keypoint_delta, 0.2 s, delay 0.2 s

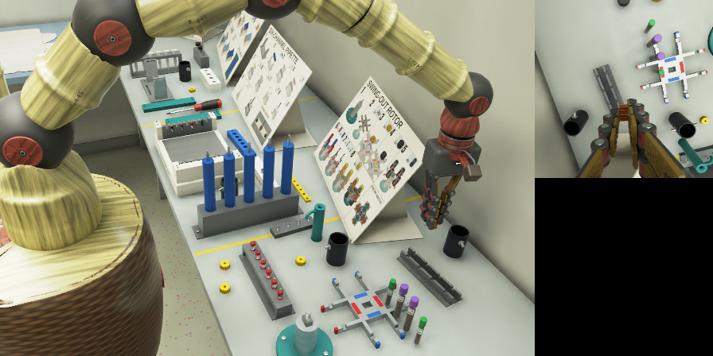R 366 674 809, 1 100 0, -98 1 -18, 11. Base. Camera 886, 2 59 81, 100 -3 0

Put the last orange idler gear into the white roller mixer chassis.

R398459554493500486503499513 B500500500
